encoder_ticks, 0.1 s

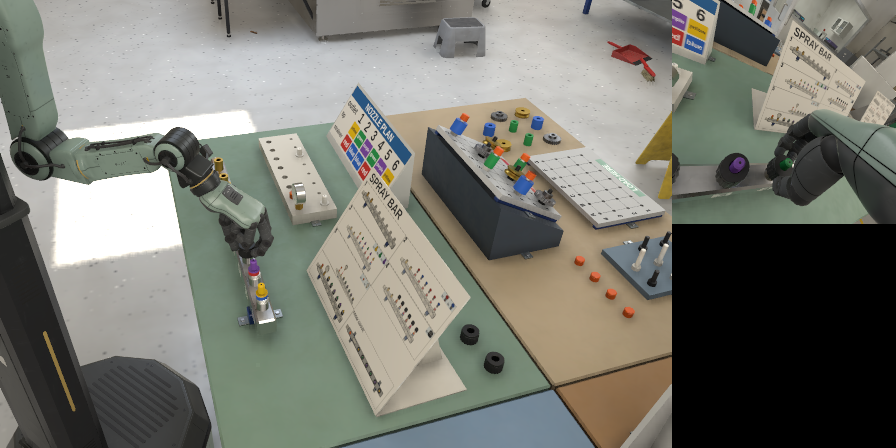R joints 72 -10 119 2 -72 -2, 236 -394 116, 0 0 -100, 35 -94 0, 28, tips 15 32 148, 33 79 150, 8 80 150, -13 51 67. Torso joints 823. Base. Camera -505 -1129 977, 66 44 -61, 58 -82 3
2864,1935,3401,2066,1227,2022,28,15,32,148,33,79,150,8,80,150,-13,51,67,823,0,0,2048

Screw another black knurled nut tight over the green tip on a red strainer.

2863,1935,3406,2057,1223,2035,29,15,32,148,32,80,150,8,80,149,-13,51,68,824,0,0,2048
